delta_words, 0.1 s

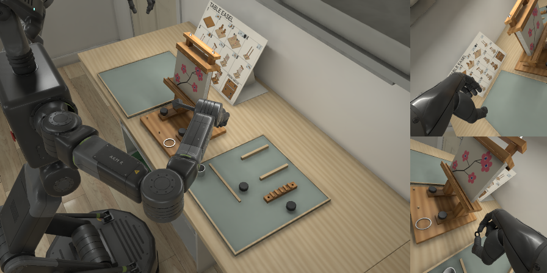R 12 874 919, -9 99 10, 34 -6 94, 3, tips 17 34 106, 19 59 108, 7 45 65, -10 42 58, -22 41 52. L -257 696 1432, 0 100 0, -100 0 -3, 37, tips 15 -21 124, 21 -73 125, 4 -73 125, -12 -73 122, -27 -75 109. Base. Camera 1887, 0 70 71, 100 0 0

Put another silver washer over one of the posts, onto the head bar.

R left 26 up 52 away 20 tipaway 2 cw 4 tipleft 4 close 3t500504499i501497498m500500500r500500500l501499501 L right 0 open 1t500500500i500501500m500500500r500500500l500500500 B500500500
